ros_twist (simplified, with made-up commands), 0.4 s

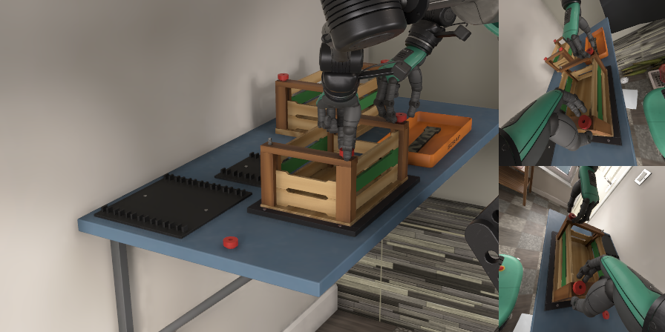R 352 -130 158, -3 -1 -100, 50 87 -2, 36, tips 15 21 124, 24 72 125, 6 72 125, -10 40 66, -21 40 59. L 353 121 158, 0 1 -100, -46 89 1, 36, tips 15 -21 125, 24 -72 125, 6 -73 125, -10 -41 65, -21 -40 59. Base. Camera -284 1435 667, 51 -79 -35, -84 -54 -3

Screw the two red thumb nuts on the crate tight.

right_twist: {linear: {x: 0.003, y: -0.002, z: 0.001}, angular: {x: 0.03, y: 0.00, z: 1.19}}
right_gripper: {position: 0.036}
right_thumb: {thumb_x: 0.000, thumb_y: 0.000, thumb_z: 0.000}
right_index: {index_x: 0.000, index_y: 0.000, index_z: 0.000}
right_middle: {middle_x: 0.000, middle_y: 0.000, middle_z: 0.000}
right_ring: {ring_x: 0.000, ring_y: 0.000, ring_z: 0.000}
right_little: {little_x: -0.001, little_y: -0.003, little_z: 0.001}
left_twist: {linear: {x: 0.000, y: -0.001, z: -0.001}, angular: {x: -0.01, y: -0.02, z: 1.21}}
left_gripper: {position: 0.036}
left_thumb: {thumb_x: 0.000, thumb_y: 0.000, thumb_z: 0.000}
left_index: {index_x: 0.000, index_y: 0.000, index_z: 0.000}
left_middle: {middle_x: 0.000, middle_y: 0.000, middle_z: 0.000}
left_ring: {ring_x: 0.000, ring_y: 0.003, ring_z: 0.001}
left_little: {little_x: 0.000, little_y: 0.003, little_z: 0.003}
cmd_vel: {linear: {x: 0.000, y: 0.000}, angular: {z: 0.000}}
